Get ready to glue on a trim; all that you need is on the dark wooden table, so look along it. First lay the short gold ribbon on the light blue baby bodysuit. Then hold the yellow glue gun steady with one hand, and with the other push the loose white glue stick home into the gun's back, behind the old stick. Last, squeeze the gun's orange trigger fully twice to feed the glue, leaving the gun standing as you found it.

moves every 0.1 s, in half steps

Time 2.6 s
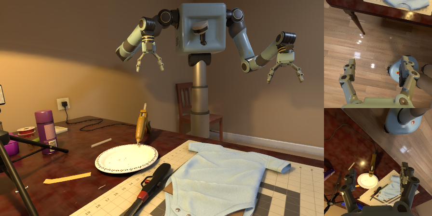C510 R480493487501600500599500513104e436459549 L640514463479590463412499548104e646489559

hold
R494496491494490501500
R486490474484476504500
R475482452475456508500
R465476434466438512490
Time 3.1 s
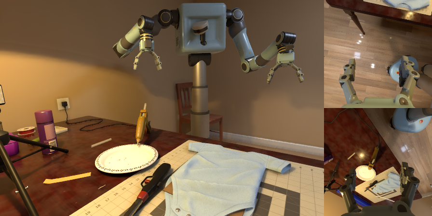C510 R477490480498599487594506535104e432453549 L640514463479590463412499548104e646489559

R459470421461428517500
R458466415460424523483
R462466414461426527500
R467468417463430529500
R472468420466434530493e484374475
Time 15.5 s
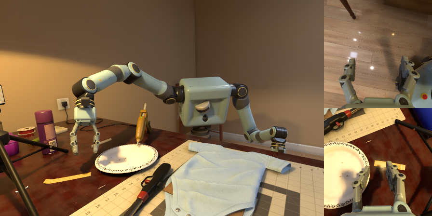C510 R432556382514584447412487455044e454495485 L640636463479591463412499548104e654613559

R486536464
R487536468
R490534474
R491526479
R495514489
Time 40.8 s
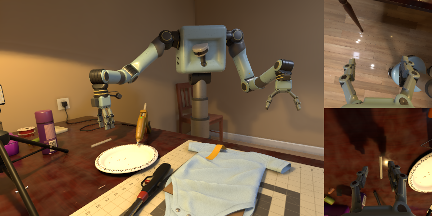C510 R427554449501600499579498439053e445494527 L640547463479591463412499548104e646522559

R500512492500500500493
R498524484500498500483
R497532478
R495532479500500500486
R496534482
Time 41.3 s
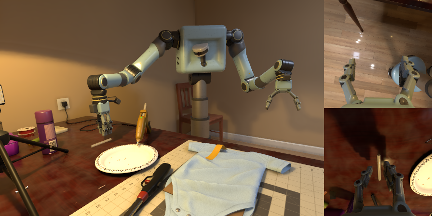C510 R426561444502600500579498439031e450494520 L640547463479591463412499548104e646522559

R499534488
R500530492498498502500
R501526496
R500514500
hold
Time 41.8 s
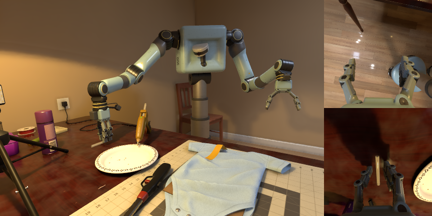C510 R426567443501600499580498440031e454495516 L640547463479591463412499548104e646522559

R498500500500500500500
R500498500
hold
hold
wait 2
R500502500
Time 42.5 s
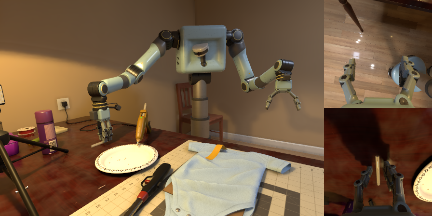C510 R426567443501600499580498440031e454495516 L640547463479591463412499548104e646522559

R500506500
R500510500
R500510500
R500510500
R500510500
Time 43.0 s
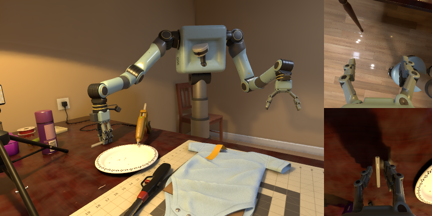C510 R426569443501600499580499440031e455495515 L640547463479591463412499548104e646522559

R500498500
hold
R500500500
R500500502
hold
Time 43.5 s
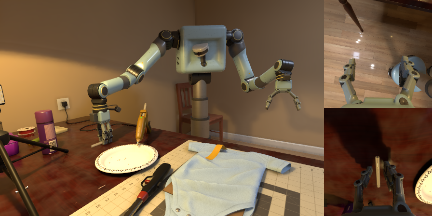C510 R426569443501600499580499440031e455495515 L640547463479591463412499548104e646522559

hold
R500498500500500500469
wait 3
R500498502
hold
hold
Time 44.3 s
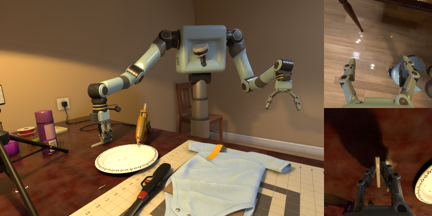C510 R426569443501600499580499440012e455495515 L640547463479591463412499548104e646522559

hold
R500462500 L496492493498508500500
R500422502 L491482486494516501500
R508402498500494500500 L486470476493526504500
R525404492500488498500 L483464471491532504490
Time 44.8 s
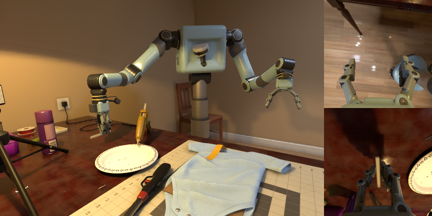C510 R426559443501600499580499440010e450494519 L638545461476590463416500555104e647521556

R553414480499474494500 L479456462487540505500
R581424469496460493500 L474450457483544506482
R600434463494452493500 L471444455481546506500
R608442461494448493500 L469442456479548509488
R610448463492446492500 L470442458477548509500
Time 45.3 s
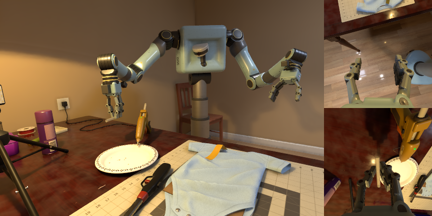C510 R446538435506600496596493471010e454494515 L631531450455582464446507584078e649516542

R611454464490446492500 L472442457476546510486
R614458468488444492500 L470442460474544510500
R616460469488444492500 L470440460474544510486
R617464473488444494500 L470442460472544511500
R617466475487444495500 L469442462470542511486
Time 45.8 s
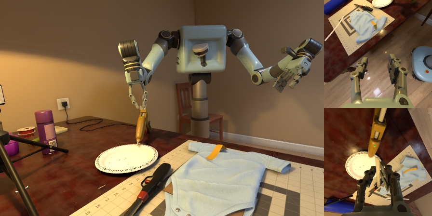C510 R476527427515599492597487521010e469498507 L623516439434569470482524595055e649507528

R620466479487444495500 L467444464470540511500
R619466483485444495500 L465442465468540511486
R619468483483444496500 L463442465466540514500
R620470485483446496500 L461446466464538514493
R620468485483446496500 L456448467464534514500
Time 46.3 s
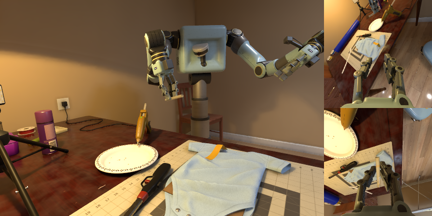C510 R504520422522597488577490563010e489500500 L615503430419554479509548587033e646496515

R620466487481446496500 L452452470464532514500
R621466489479446497500 L442460472466528514500
R621466489479448499500 L437472475470524513500
R619466491477448499500 L438488479479516509500
R619466493475448499500 L444502486487510505500
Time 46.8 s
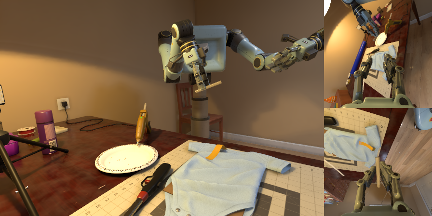C510 R538511419532593483534505594010e511497496 L599494422408538489522573564031e638487505

R614468495475450499500 L451510493
R603468495477454499500 L460514495
R580476498481466498500 L470512496
R555482500485476499500 L479510499
R527492500 L488504501
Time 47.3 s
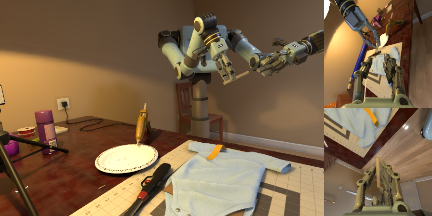C510 R562504418538590479499523597010e527493497 L590497420408537489523575562031e633487504

R508496500
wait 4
L500498502
hold
hold
hold
L482500502500498500497
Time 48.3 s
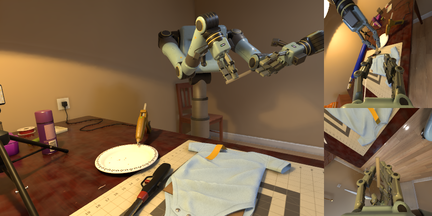C510 R563504417539590479498524597010e528493497 L589497420408537489523575562031e632487505

L463500500
L451504499
L454506498
L460510497
L467510497
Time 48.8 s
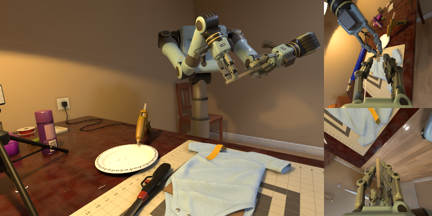C510 R563504417539590479498524597010e528492497 L579498420408537488522575562028e626488505

L479508499
hold
hold
L500498502500500500472
hold
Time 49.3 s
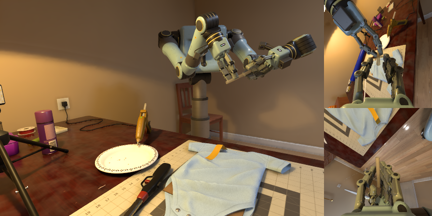C510 R563504417539590479498524597010e528492497 L576500420408537488522575562027e624488505

hold
hold
R500500502500498500500
hold
hold
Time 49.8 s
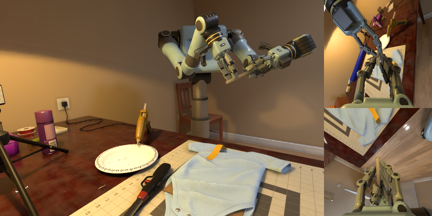C510 R563503417539590479498524597010e528493497 L576500420408537488522575563010e624489505

hold
R500500502500500500521
hold
hold
hold
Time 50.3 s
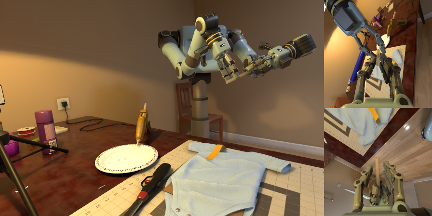C510 R563504417539590479498524597031e528493497 L576500420408537488522575562009e624488505

hold
hold
R495486503
R488466509
R468456511502508498500
R441460511503522495500
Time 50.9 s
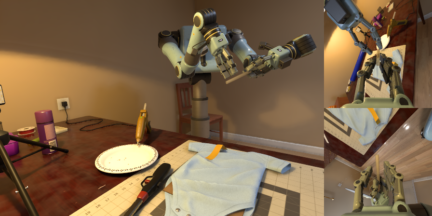C510 R560498419539589478500524597032e526492496 L576500420408537488522575562009e624488505

R412484510507538494505
R394516510513552493500
R386540512517560494511
R387550516520560498500
R388552519522560499506
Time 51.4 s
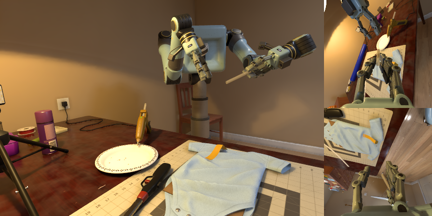C510 R537501421533590472539514591043e508500499 L576500420408537488522575562009e624488505

R388554521523560501500
R386552524521560501506 L491488498493502504500
R389552527521560503500 L478470493480506513500
R390552529521560503506 L465452490466506522500
R390552529520560506500 L456440487457506528500
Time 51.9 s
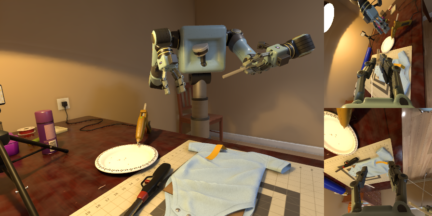C510 R505516428517596477584498555060e486505507 L572494418405528487517584552009e623488504

R388550532518560506504 L456440487457504528500
R391550535516560507500 L463446490465502524500
R395550536515558505500 L478464495477500517500
R401548535513556505500 L491484498490500509500
R416540529512548506500 L498496500
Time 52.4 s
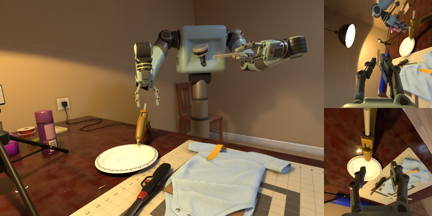C510 R480528436504599485599497510064e467505517 L565483416401506485502596528009e620487504

R440530524507534505500
R464516514505520503500
R485506507
hold
hold
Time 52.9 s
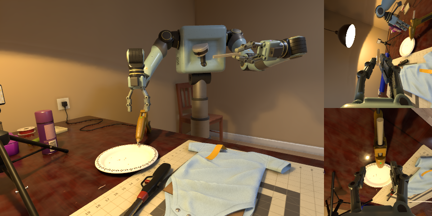C510 R469534440499599490599500488064e462504520 L564483416401506485502596528009e620487504

R500498500
R502508500504500499500
R503524497510500500500
R507538494518500498500
R507544494522498497500
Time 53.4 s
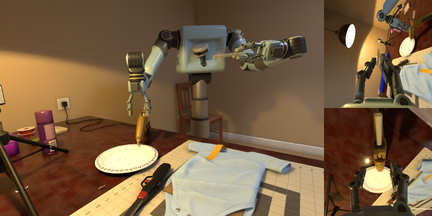C510 R469540439500600499599500488064e466505517 L564483416401506485502596528009e620487504

R507546496522498497500
R506544499520500498500
R502540502518500498500
R501534504516500498500
R501524504510500500500
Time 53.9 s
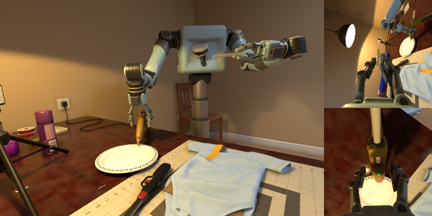C510 R470551439502599516599499488064e474503509 L564484416401506485502596528009e620487504

R502510502504500501500
hold
hold
R498498500500500500460
R498500500500500500460
R500498500500500500460
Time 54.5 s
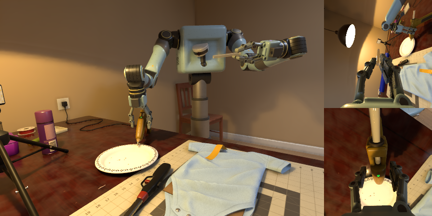C510 R470552439502598517599500488062e475502508 L564483416401506485502596528009e620487504

R500498500500500500460
R500498500500500500460
R500500502500500500466
hold
hold
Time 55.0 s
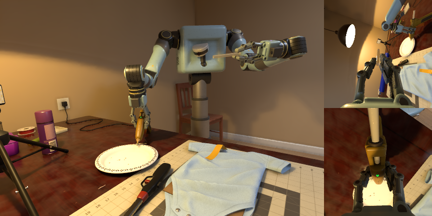C510 R470552439502598518599500488034e475502508 L564484416401506485502596528009e620487504

hold
hold
R500480498494500499500
R500460498486500501500
R498448498482500502500
R498444498480500502500
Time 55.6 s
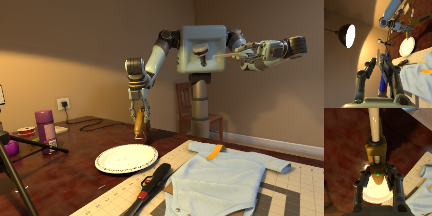C510 R470544438501600507599500488034e472503511 L564483416401506485502596528009e620486504

R500432492470504503500
R507418484460510505500
R515410474454526504500
R522408462452540499500
R528414453453550492500
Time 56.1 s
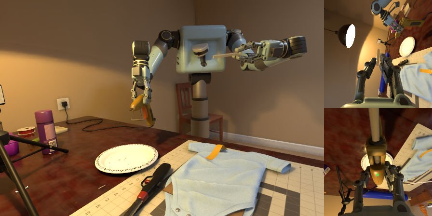C510 R473522432495595470595494468034e464504518 L564483416401506485502596528009e620486504

R529420448456556487500
R531428448457558483500
R533432447458558479500
R535434447458556477500
R535436447459554472500
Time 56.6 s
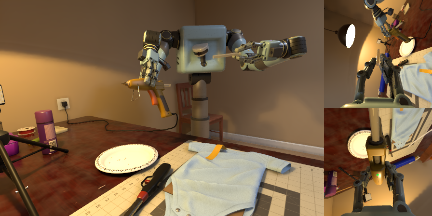C510 R482504418487579441564461434034e473506514 L564484416401506485502596528009e620487504

R537438448458552470500
R538438452458552469500
R545440455458552467500
R552442457457548465500
R564450467462540470500
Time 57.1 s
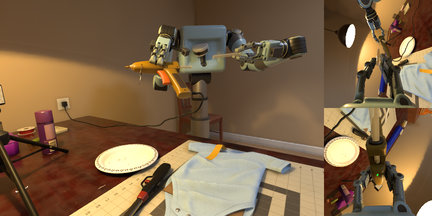C510 R492489405476559423516424437034e494508508 L564484416401506485502596528009e620487504

R573458479470532476500
R569474495482518486500
R552488505
R528498506
hold
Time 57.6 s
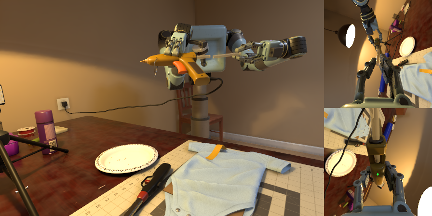C510 R505485405472554420504418443034e514508508 L564483416401506485502596528009e620487504

hold
hold
hold
hold
hold
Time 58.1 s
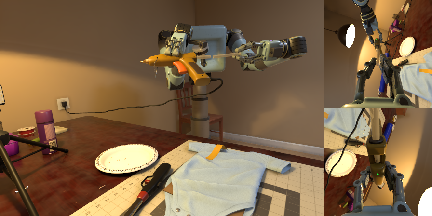C510 R505485404472554420504418443034e514508508 L564484416401506485502596528009e620487504

hold
hold
hold
hold
hold
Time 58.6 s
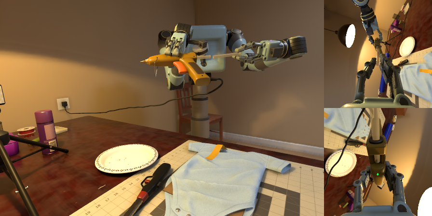C510 R505485404472554420504418443034e514508508 L564484416401506485502596528009e620487504

hold
hold
hold
hold
R510498500498498498500 L508498498
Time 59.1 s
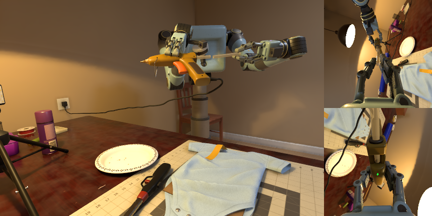C510 R505485404472554420504418443034e514508508 L564484416401506485502596528009e620487504

R520498498497496497500 L518498496
R526498498499494496500 L523496495
R526498498499494496500 L523496495
R526500498497494495500 L520496496
R524500497497496495500 L518496496
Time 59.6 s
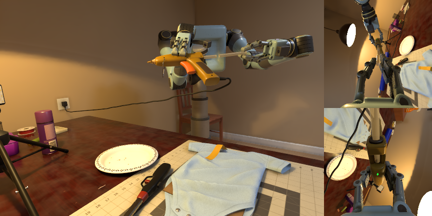C510 R511486404477554419505418444034e517508509 L570483414401506485502596528009e623484502

R514498499 L512498497
hold
hold
hold
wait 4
R492496502 L490496502
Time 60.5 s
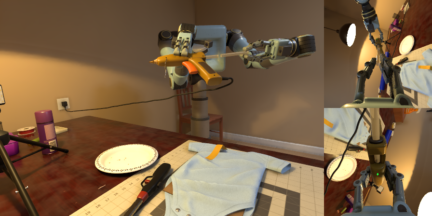C510 R512486404478554419505418443034e518508509 L570483414401506485502596528009e624484502

R480494504 L479494505
R472492504 L470494505
R470492505 L470496505
R473492506 L475494506
R475494506 L477496505
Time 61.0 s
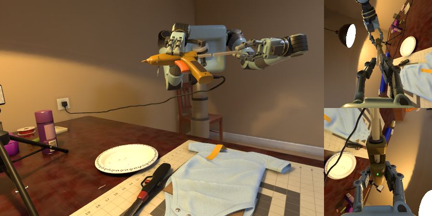C510 R505485405478554419505417444034e511508508 L564482415401506485502596528009e620485503

R484494504 L484496504
hold
hold
hold
hold
hold
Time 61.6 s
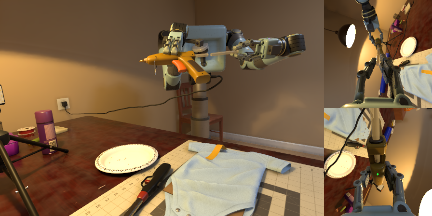C510 R504484405478554419505417444034e509508508 L562482415401506485502596528009e618485503

L498498500
L494498499
L492498500
L490498500
L492500500
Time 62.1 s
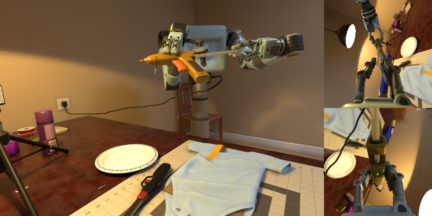C510 R504484405478554419505417444034e509508508 L560481415401506485502596528009e618484503

L492500500
L492500500
L492500500
L492500500
L492498500
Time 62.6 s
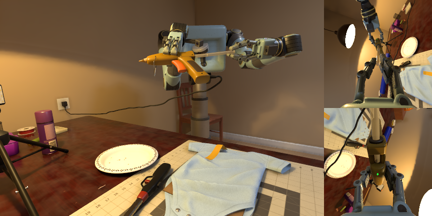C510 R503484405478554419505417444034e509508508 L559482414401506485502596528009e617484502

hold
L494498501
R504498501500498498500
hold
hold
hold
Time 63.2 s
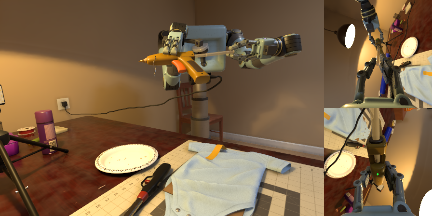C510 R503484405478554419505418444034e508508508 L558482414401506485502596528009e616484502

L494500501
hold
L494500501
L494498501
L494498501
L494498501
L494500501
L494500501
L492500502
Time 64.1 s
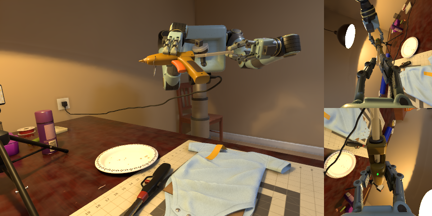C510 R503484405478554419505418444034e508508508 L557482414401506485502596528009e616483502

hold
L494498501
L494498501
hold
L494500501
L492500502
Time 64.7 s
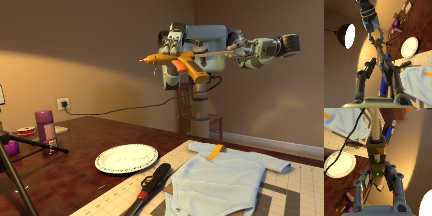C510 R503484405478554419505418444034e508508508 L557482414401506485502596528009e616483502

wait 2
L494498501
hold
L494498501
L492500502
hold
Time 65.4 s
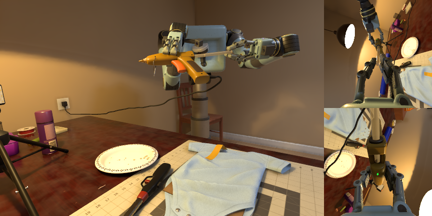C510 R503484405478554419505418444034e508508508 L556482414401506485502596528009e615483502

hold
hold
L494498501
L492498502
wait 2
L494500501
hold
L492498502
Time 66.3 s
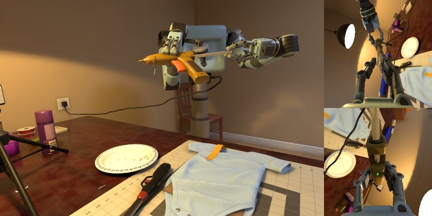C510 R503484405478554419505418444034e508508508 L556482414401506485502596528009e615483502

L492498502
R505496503
hold
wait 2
L494498501
L492500500
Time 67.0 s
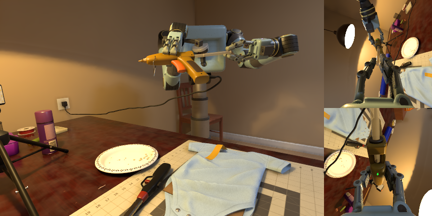C510 R503484405478554419505418444034e508508508 L555482414401506485502596528009e615483502

hold
L494498501
hold
L494498501
L492498502
hold
